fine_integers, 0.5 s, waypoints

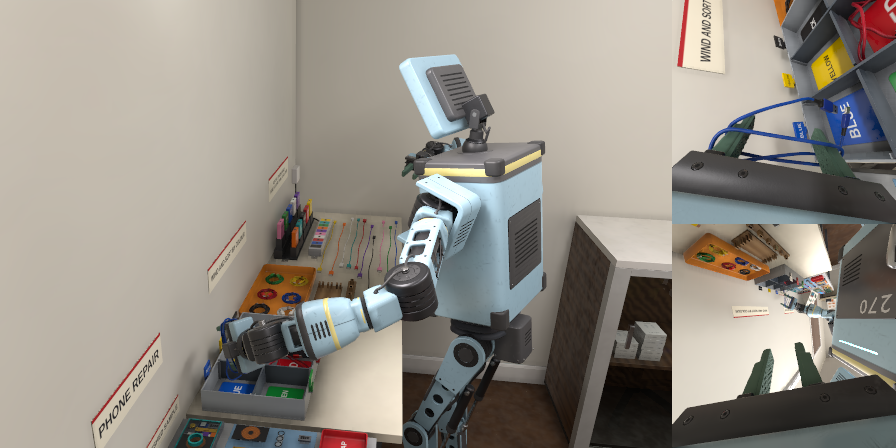R 346 -202 353, -10 98 -20, -99 -12 -9, 31. L 255 733 146, 84 -20 -50, -49 12 -86, 78. Base. Camera -604 1449 872, 57 -74 -35, -78 -62 3
34606,-20181,35308,-14766,12190,11149,3070,25464,73320,14583,-14187,17945,-10295,7846,0,0,0

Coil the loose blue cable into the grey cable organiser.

34560,-20210,35343,-14767,12186,11146,3071,25577,72442,8893,-16707,21124,-6547,8026,7,-5,0
